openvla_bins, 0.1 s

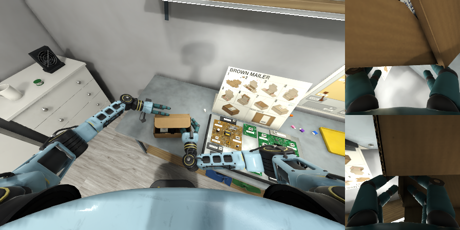R 95 42 654, 5 -77 63, -100 -7 -1, 22, tips 19 -20 131, 19 18 131, -19 18 131, -19 -18 131. L -49 -23 697, 90 20 40, -40 -5 92, 97, tips 19 57 131, 19 -57 131, -19 -56 131, -19 56 131. Base. Head 0 56. Camera 668, 0 -56 -83

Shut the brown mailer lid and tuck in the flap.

128 128 128 128 128 128 47 128 128 128 128 128 128 128 128 128 128 128 128 128 128 128 128 128 128 213 128 128 128 128 130 128 128 128 128 128 128 128 128 128 128 128 128
